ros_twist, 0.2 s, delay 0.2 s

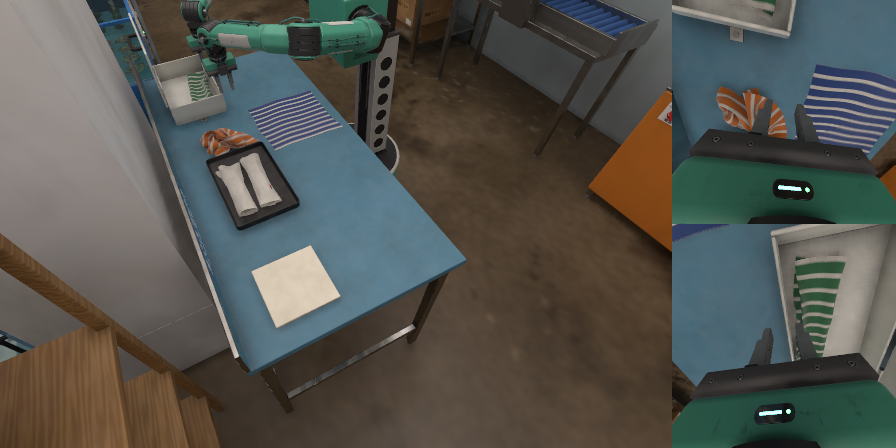R 644 -118 154, 0 0 -100, 100 1 0, 34. L 640 95 161, 0 -1 -100, -100 1 0, 33. Base. Camera 865 1416 967, -28 -53 -80, -88 48 -1

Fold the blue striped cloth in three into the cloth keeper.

right_twist: {linear: {x: -0.127, y: 0.104, z: 0.014}, angular: {x: 0.00, y: 0.00, z: 0.00}}
right_gripper: {position: 0.037}
left_twist: {linear: {x: -0.129, y: 0.113, z: 0.019}, angular: {x: 0.00, y: 0.00, z: 0.00}}
left_gripper: {position: 0.037}
cmd_vel: {linear: {x: 0.000, y: 0.000}, angular: {z: 0.00}}
